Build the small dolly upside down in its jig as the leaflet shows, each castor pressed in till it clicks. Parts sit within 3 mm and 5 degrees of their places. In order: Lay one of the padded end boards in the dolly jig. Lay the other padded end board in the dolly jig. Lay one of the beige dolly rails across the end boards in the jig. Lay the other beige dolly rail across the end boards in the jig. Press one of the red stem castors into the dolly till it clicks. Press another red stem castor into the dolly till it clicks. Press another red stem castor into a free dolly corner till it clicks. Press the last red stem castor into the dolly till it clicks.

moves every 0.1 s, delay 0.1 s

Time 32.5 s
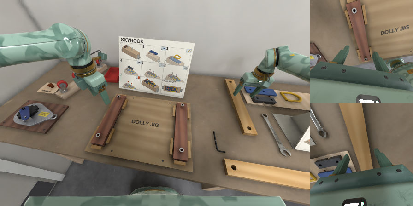C550 R622614358500600501402500518075e617547287 L445590330500600500581500441071e387530288 E500550

R500501499
R500510499
R500521499
R499525499
R500524500
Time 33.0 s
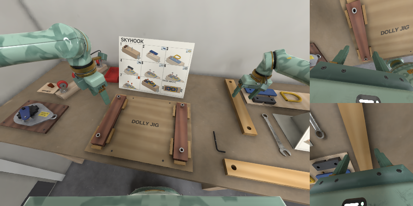C550 R622620358500600501402500518075e616550287 L445590330500600500581500441071e387530288 E500550

R500519500500500500500
R500515499
R499509499
R500503500
hold
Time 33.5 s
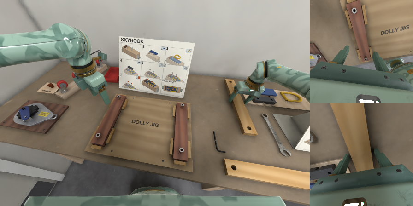C550 R622628358500600501402500518075e615554288 L445590330500600500581500441071e387530288 E500550

hold
R500499499500500500460
R500499499500500500460
R500499500500500500460
R500500500500500500490
